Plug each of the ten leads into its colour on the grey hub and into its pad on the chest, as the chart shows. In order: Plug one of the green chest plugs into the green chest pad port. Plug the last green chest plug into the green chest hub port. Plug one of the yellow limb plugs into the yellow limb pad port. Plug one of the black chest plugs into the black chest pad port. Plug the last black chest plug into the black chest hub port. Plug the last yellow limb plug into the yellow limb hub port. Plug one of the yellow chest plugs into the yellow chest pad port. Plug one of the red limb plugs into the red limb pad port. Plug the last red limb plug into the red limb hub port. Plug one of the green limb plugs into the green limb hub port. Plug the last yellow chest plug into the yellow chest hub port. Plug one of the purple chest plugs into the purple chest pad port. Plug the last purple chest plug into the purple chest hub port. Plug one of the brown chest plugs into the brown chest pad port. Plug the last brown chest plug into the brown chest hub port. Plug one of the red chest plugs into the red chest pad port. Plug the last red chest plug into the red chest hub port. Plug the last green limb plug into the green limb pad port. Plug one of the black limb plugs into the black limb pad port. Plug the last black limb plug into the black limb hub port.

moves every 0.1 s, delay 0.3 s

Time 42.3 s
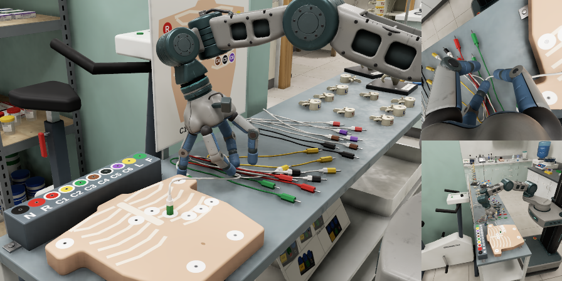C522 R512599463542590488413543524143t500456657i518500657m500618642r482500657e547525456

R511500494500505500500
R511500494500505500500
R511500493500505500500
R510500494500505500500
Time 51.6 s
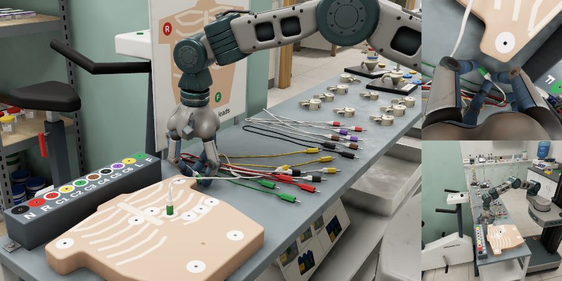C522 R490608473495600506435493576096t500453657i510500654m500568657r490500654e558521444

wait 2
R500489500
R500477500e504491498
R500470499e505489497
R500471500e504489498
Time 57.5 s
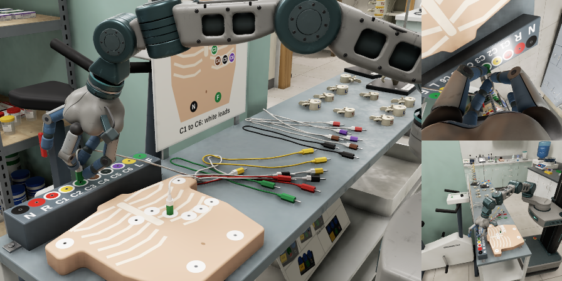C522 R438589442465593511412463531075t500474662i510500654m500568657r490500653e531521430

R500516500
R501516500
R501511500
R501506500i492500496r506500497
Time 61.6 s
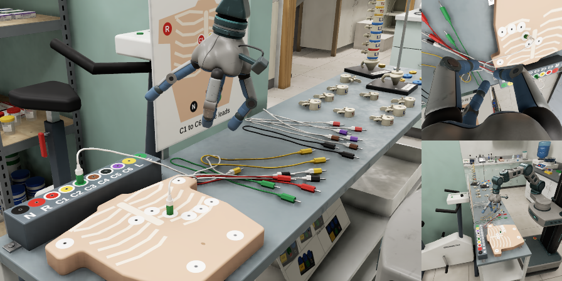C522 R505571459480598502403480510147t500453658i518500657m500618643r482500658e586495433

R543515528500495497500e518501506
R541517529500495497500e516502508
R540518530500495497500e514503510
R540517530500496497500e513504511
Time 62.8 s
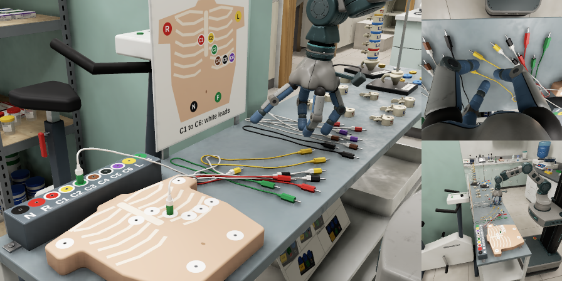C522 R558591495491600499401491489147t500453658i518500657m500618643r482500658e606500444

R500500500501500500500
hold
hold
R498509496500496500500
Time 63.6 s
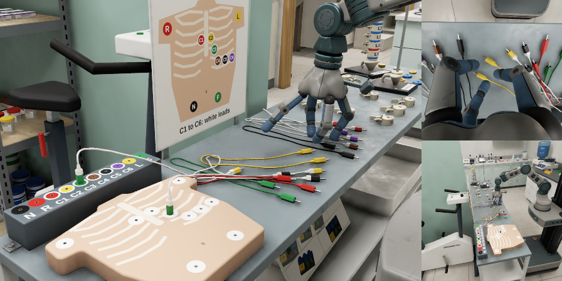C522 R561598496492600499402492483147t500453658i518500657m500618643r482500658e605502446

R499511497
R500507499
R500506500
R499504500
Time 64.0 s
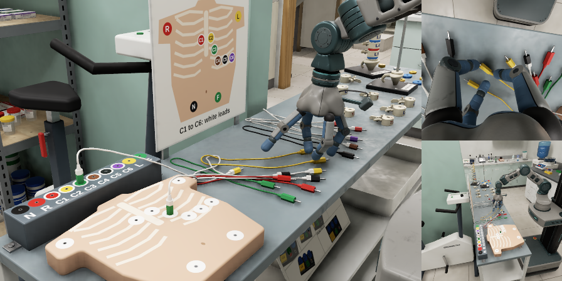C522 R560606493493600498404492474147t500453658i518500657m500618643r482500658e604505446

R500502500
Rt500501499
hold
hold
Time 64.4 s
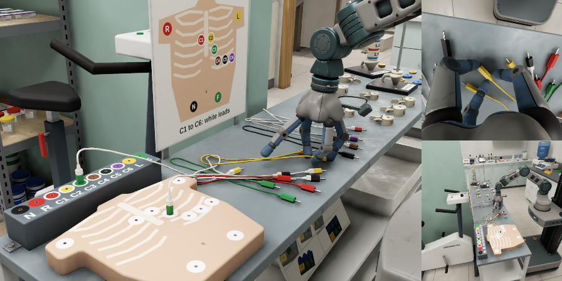C522 R560608493493600498404492474147t500453658i518500657m500618643r482500658e604505446

Ri489500495r511500495
Rt500499501
R499500500t500499502i489500495r511500495
Rt500498502i489500494r511500494
Ri489500494r511500494
Ri490500494
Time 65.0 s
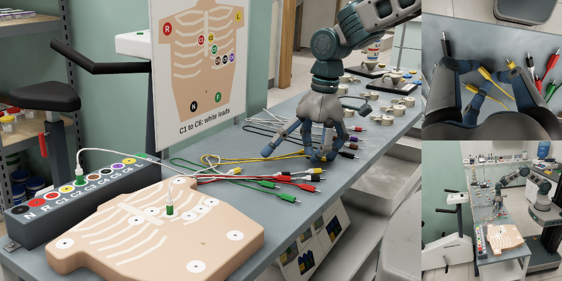C522 R560608493493600498404492474147t500453658i511500654m500618643r489500654e604505446

Rt500500499
Rt500501498r510500494
Rt500502497
Rt500503498
hold
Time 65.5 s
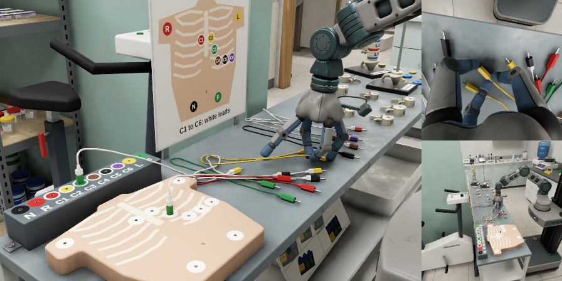C522 R560608493493600498404492474147t500452658i510500654m500618643r490500654e604505446

Rt500499502
R500498500t500498503
R500488500t500497504
R499477501
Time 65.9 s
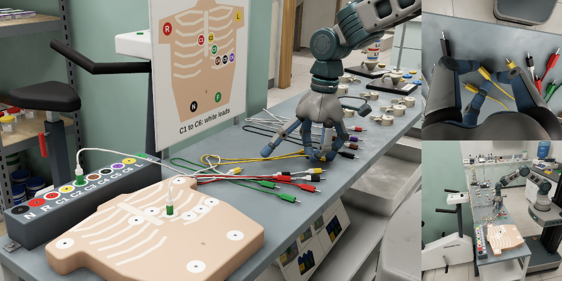C522 R560608493492600498404492474146t500454656i510500654m500618643r490500654e604505446

R496471503t500501500
R494472505t500502498
R496483504
R499494501
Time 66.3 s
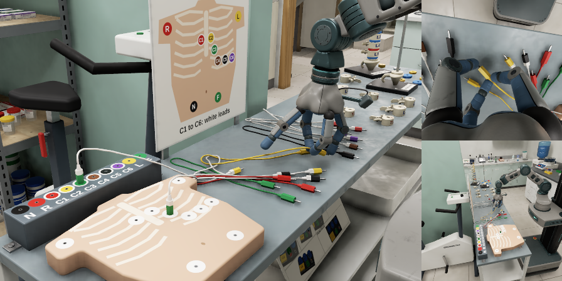C522 R559600494492600498404492474148t500451660i510500654m500618643r490500654e605502445

hold
hold
Rt500511500
Rt500511502
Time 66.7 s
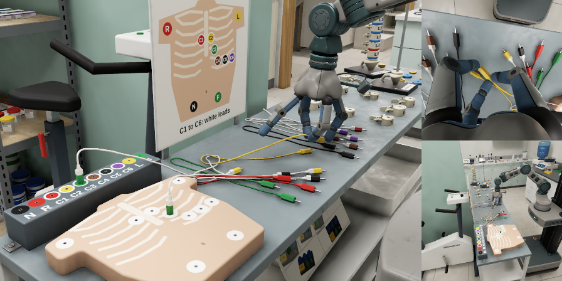C522 R558595494492600498404492474147t500453658i510500654m500618643r490500654e605500445

Rt500511502
Rt500509503
Rt500509502
Rt500511501
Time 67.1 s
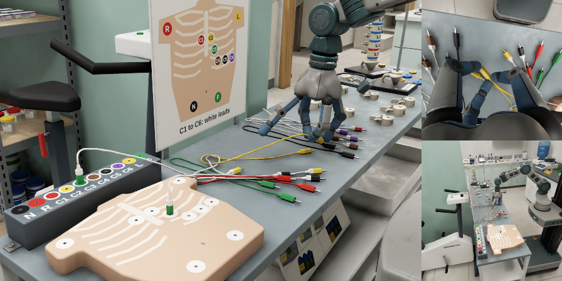C522 R558595494492600498404492474138t500461660i510500654m500618643r490500654e605500445

Rt500512499
hold
hold
hold
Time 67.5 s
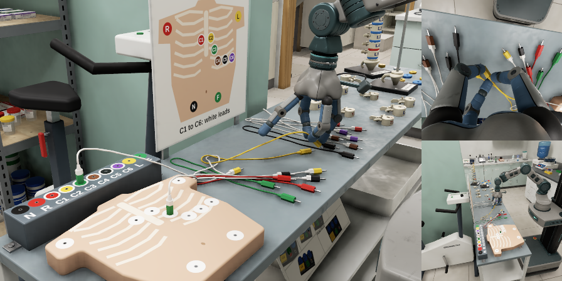C522 R558595494492600498404492474127t500472662i510500654m500618643r490500654e605500445

R491492496499503503500
R481483490499507505500
R472477485499510508500e502494489
R466476481498512510500
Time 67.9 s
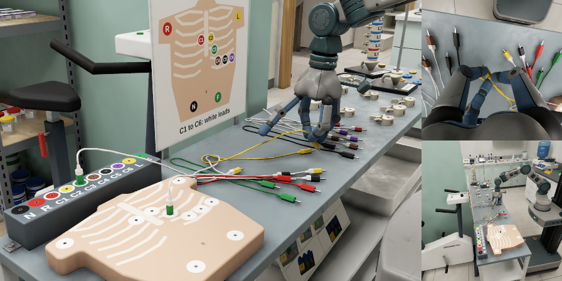C522 R558595494492600498404492475124t500475661i510500654m500618643r490500654e605500445

R463477478498513511500
R459480477498513511500
R457485476499514511500
R457489476500514511500
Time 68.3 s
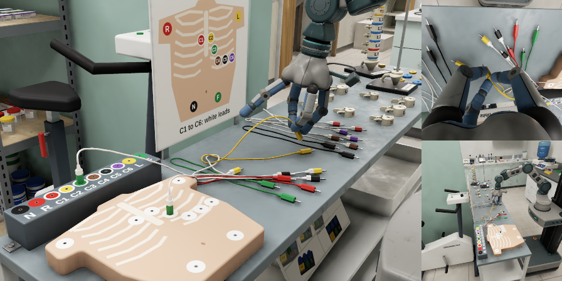C522 R543584486478597499403478493124t500476661i510500654m500618643r490500654e605496440

R457493476501513512500
R457496476501513512500e491501482
R456497475502513511500e488499482
R456497475503513510500e485493486
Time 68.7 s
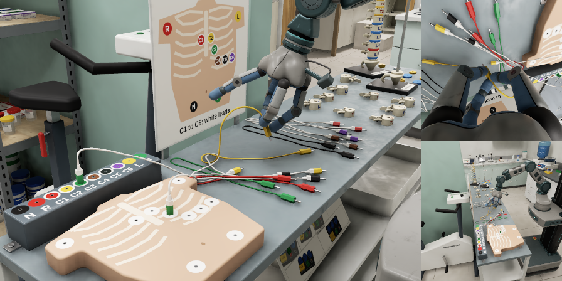C522 R524579476463593504408462512124t500476661i510500654m500618643r490500654e603493433

R455498475503513510500e482491489
R456498475503513510500e479492491
R456498474504513510500e474493492
R457501476505513510500e469497492
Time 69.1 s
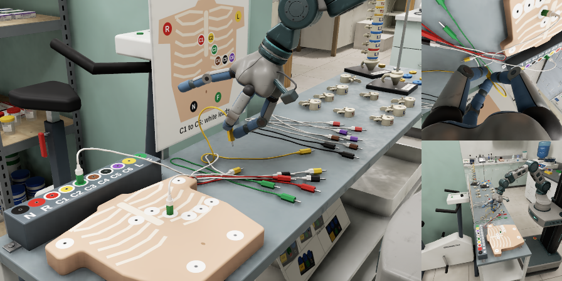C522 R505578466451586515419449528124t500476661i510500654m500618643r490500654e596491427

R465510481504510507500e469503493
R477519487503507505500
R488524494
R496524497501501501500
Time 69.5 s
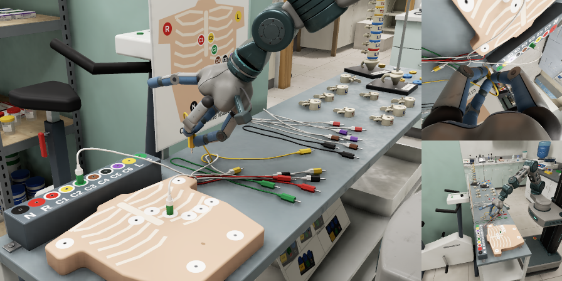C522 R488579456444578529432437538124t500476661i510500654m500618643r490500654e584490424

R499515499
R500506500
hold
hold
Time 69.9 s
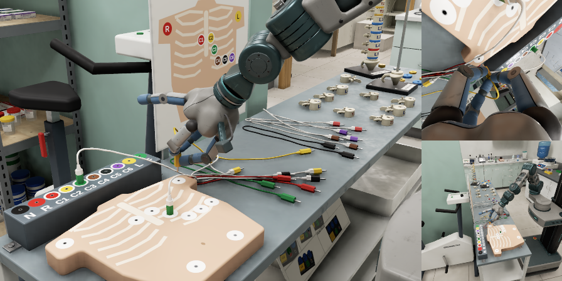C522 R485588454443576532435435539124t500476661i510500654m500618643r490500654e578495423

hold
R500505500500500498500
R500509501499501497500
R500510501
R500508500500500499500
R500506500
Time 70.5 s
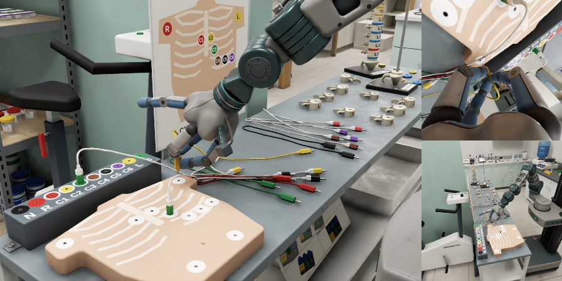C522 R485589454444577532434436539124t500476661i510500654m500618643r490500654e576495423

R500506500
hold
hold
hold
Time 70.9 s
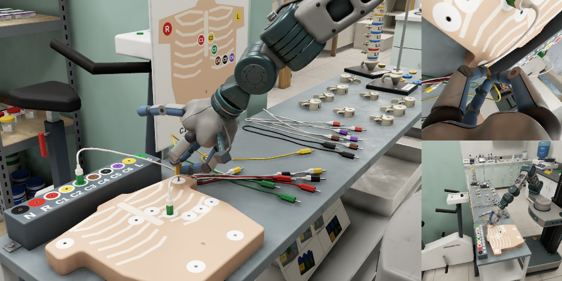C522 R485592454445578532433437540123t500476661i510500654m500618643r490500654e575497424

R500502500497500495500
R499502501494500490500
R498502502491500485500
R498502501489500482500
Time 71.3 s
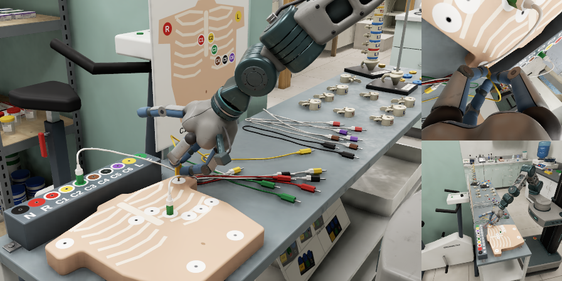C522 R485593454446578531433437540123t500476661i510500654m500618643r490500654e574497424

R498502501489500483500
R498502501491500486500
R499505501495500492500
R499509501498500497500
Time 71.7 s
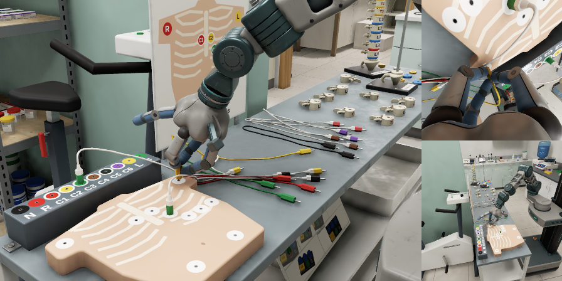C522 R485594454465591520421459547122t500477661i510500654m500618643r490500654e567498430

R499512500
R500514501
hold
R502510500i493500497r507500497
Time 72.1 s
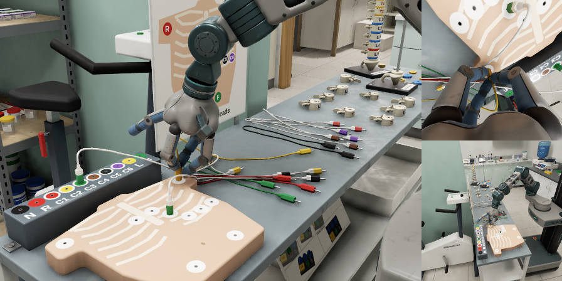C522 R485595454474596514418471549122t500477661i510500653m500618643r490500654e563499433

R502505500
R502500499
R502500500
Rr508500496
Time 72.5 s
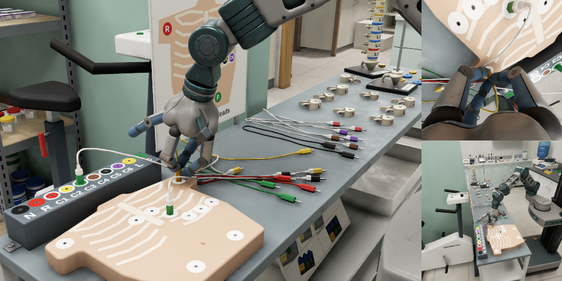C522 R484595454474595514418470549122t500477661i510500653m500618643r490500653e564499433

hold
R501501500
Rt500493498i506500500r494500500
Rt500491498
Rt500491498i506500500r494500500
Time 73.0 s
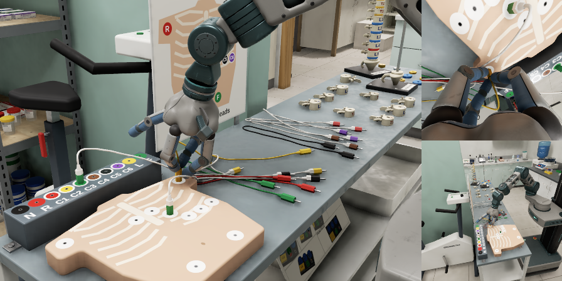C522 R485595454474596514418471549122t500477661i510500654m500618643r490500654e564499432

Rt500490498i506500500r494500500
Rt500488499i504500502r496500502
Rt500486500i502500503r498500503
Rt500490500i499500502r501500502
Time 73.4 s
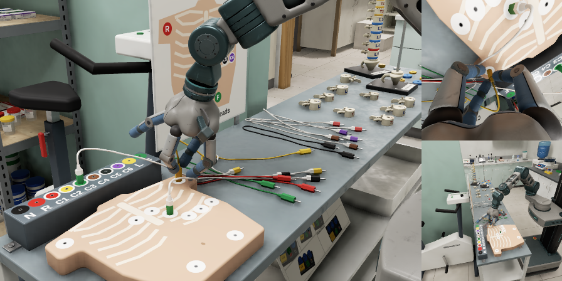C522 R485595454475596514418471549132t500467658i516500654m500618643r483500654e564499432

Ri499500502r501500502
hold
hold
R500487500e504498499
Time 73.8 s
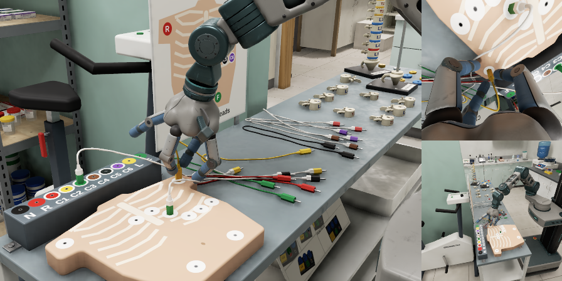C522 R485595454474596514418471549146t500454658i518500656m500618643r482500656e564499432

R500473500e509492498
R503463500e514488497
R508462500500499499500
R523469503499493497500
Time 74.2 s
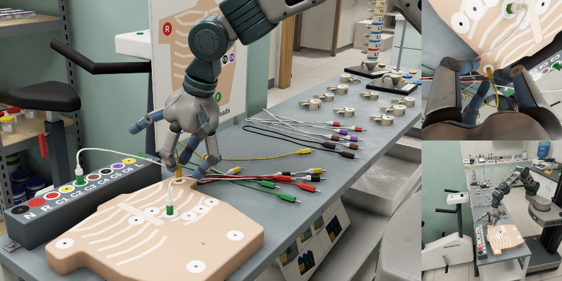C522 R485590454474596514418470549146t500453658i518500657m500618643r482500657e566497432

R538479506498487496500
R548489509498485495500
R550498511498484494500
R548508515498483494500
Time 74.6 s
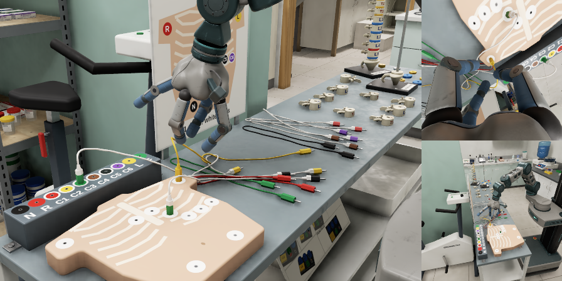C522 R494577455476596511413473541146t500453658i518500657m500618643r482500657e576491432

R546516520498484494500
R543521522498485494500
R540524523499485494500
R539526523500484494500e507509511
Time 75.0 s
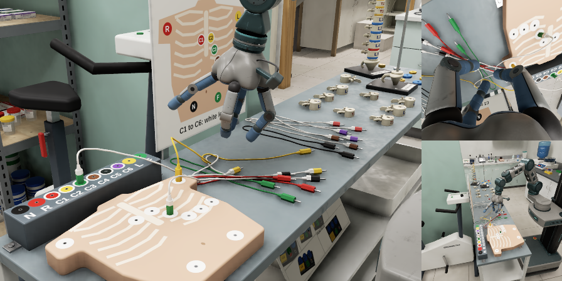C522 R514579462482598504404481520146t500453658i518500657m500618643r482500657e588487434

R537525522500485494500e508510509
R529524517500489496500e503509510
R517521511500494497500
R508513505500497498500
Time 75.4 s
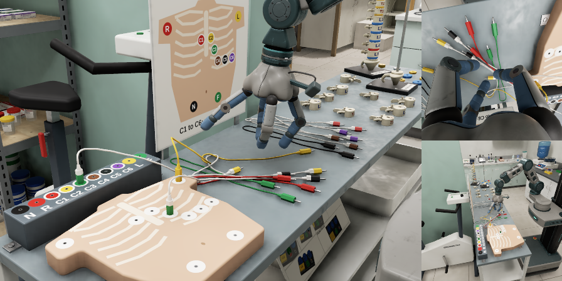C522 R531589472490599500401490497146t500453658i518500657m500618643r482500657e592490439

R502505501
hold
hold
hold
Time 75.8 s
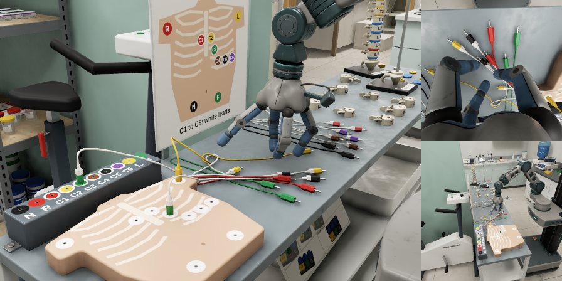C522 R536595475492600499401492491146t500453658i518500657m500618643r482500657e592492441

hold
R508500498500503500500
R518500496500505500500
R527499494500508500500
R530500494500509500500
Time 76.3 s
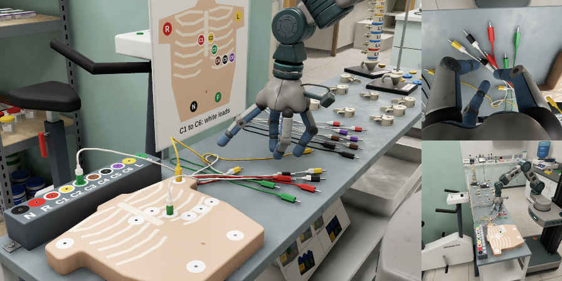C522 R537596474492600499401492493146t500453658i518500657m500618643r482500657e592491441

R527500494500508500500
R521500496500506500500
R512500498500504500500
hold
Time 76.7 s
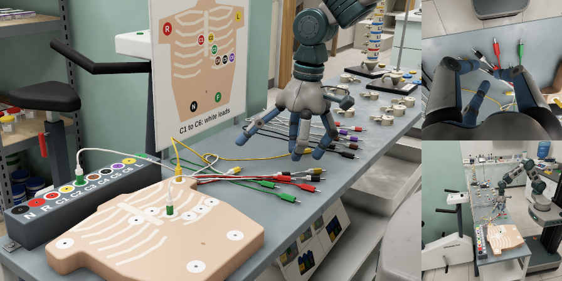C522 R548595472492600500400492504146t500453658i518500657m500618643r482500657e600488437

hold
hold
R500510500
R500520500
R500523500
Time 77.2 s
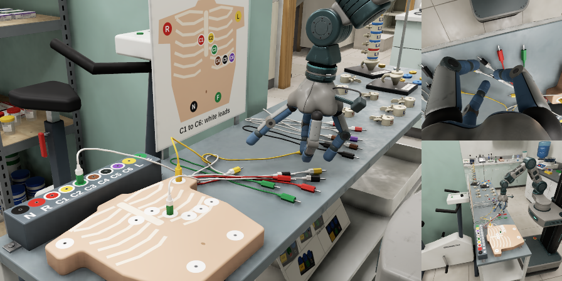C522 R551595472492600501401492508146t500453658i518500657m500618643r482500657e602487436

R500519500
R500514500
R500510500
R500507500
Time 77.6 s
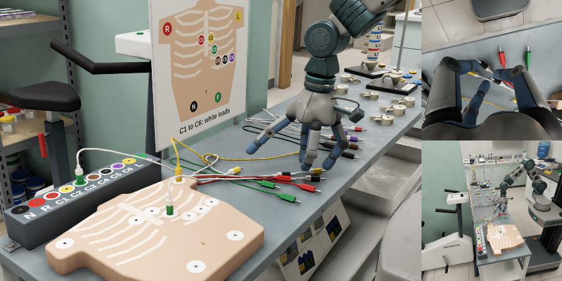C522 R551603472492600501401492507146t500453658i518500657m500618643r482500657e599490439

R500506500e499506500
R500504500
R500502500t500499499
hold
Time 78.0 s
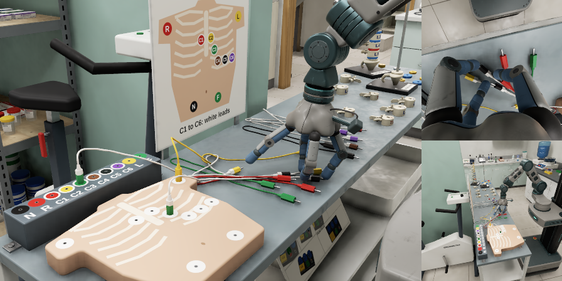C522 R551607472492600501401492507146t500453658i518500657m500618643r482500657e597492440

hold
Rt500499500
Rt500499501
Rt500498501i495500500r505500500
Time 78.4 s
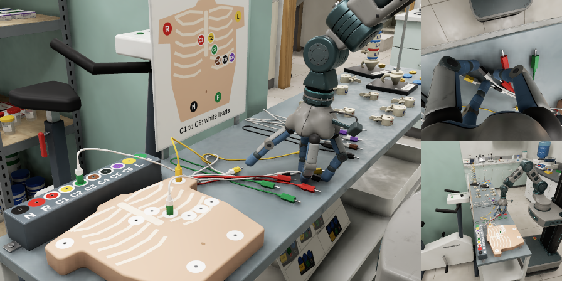C522 R551608472492600501401492507147t500453657i518500657m500618643r482500657e597492439

Rt500501501i489500495r511500495
Ri489500495r511500495
Rt500503501i489500494r511500494
Rt500503500i489500494r511500494
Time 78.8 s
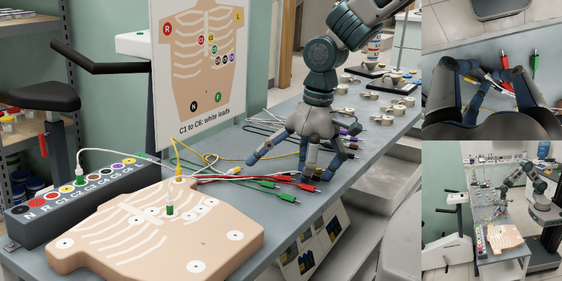C522 R551608472492600501401492507148t500451658i514500657m500618643r486500657e597492439

hold
Rt500502499
Rr510500494
Rt500501498
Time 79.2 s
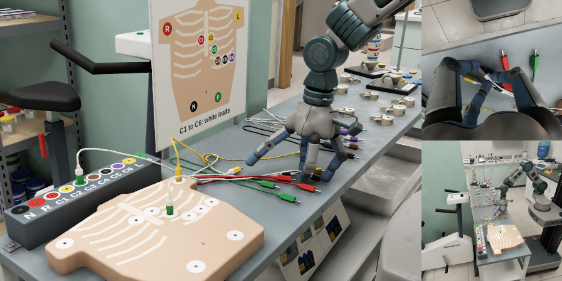C522 R552608472492600501401492508146t500454658i510500654m500618643r490500655e597492439

Rt500500499
hold
hold
R499491500t500498502
R497482502t500498503
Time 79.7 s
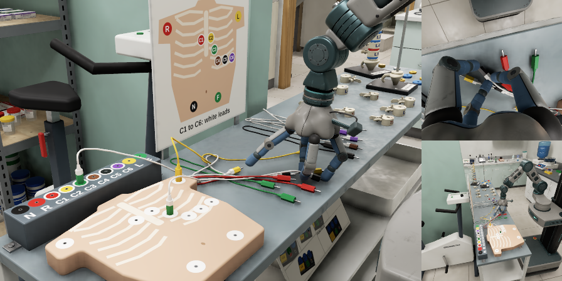C522 R551608472492600501401492507146t500454656i510500654m500618643r490500654e597493439

R492477506t500499501
R487477511
R484481513t500501499
R486485511
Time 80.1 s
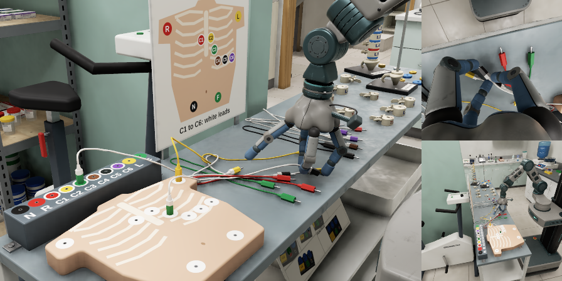C522 R550602473492600501401492507148t500452659i510500654m500618643r490500654e599490438

R492492506
hold
R500500500
hold
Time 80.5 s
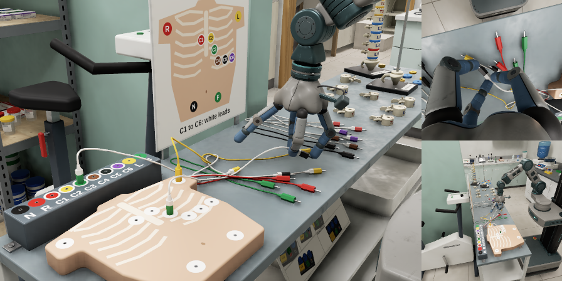C522 R544595477492600501401492507147t500453658i510500654m500618643r490500654e597490440

Rt500512500
Rt500511502
Rt500511502
Rt500509503
Rt500510502
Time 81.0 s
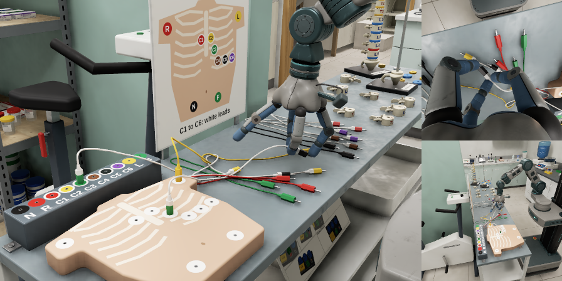C522 R544595477492600501401492507143t500457658i510500654m500618643r490500654e597490440

Rt500512501
Rt500513499
hold
hold
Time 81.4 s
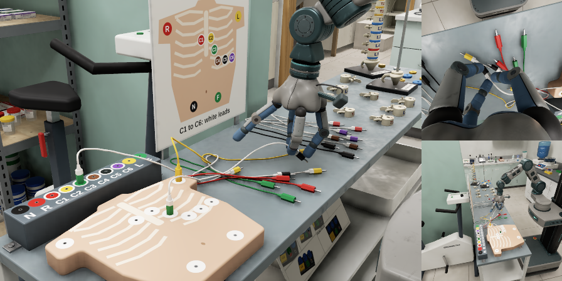C522 R544595477492600501401492507132t500467662i510500654m500618643r490500654e597490440

hold
R492491492500502503500
R484481483501504507500
R476475474501505510500
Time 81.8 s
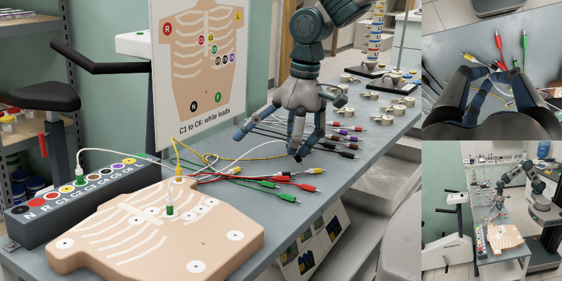C522 R544595477492600501401492507123t500476661i510500654m500618643r490500654e597490440

R471474468501506512500
R467476465502506513500
R465480463502506513500e508494477
R464486462502507513500
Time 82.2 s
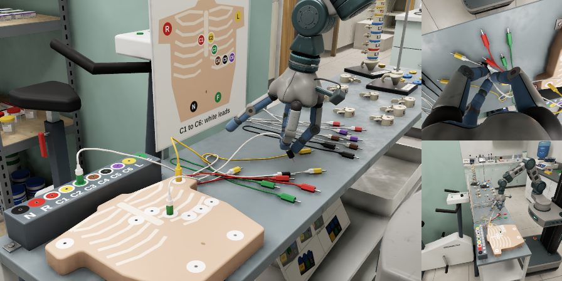C522 R537588469481598503403481513123t500476661i510500654m500618643r490500654e601485433

R463490461502507513500
R462494460503506513500
R462496460503506513500e489496489
R463497460504506513500e483495493
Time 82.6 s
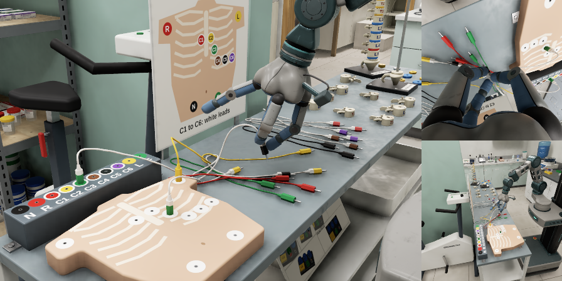C522 R522580453464593509410463522123t500476661i510500654m500618643r490500654e603483424

R463499462504506512500e477497494
R469508468503505510500e471501494
R477517475503504507500e467504494
R488524486502502504500e469506495
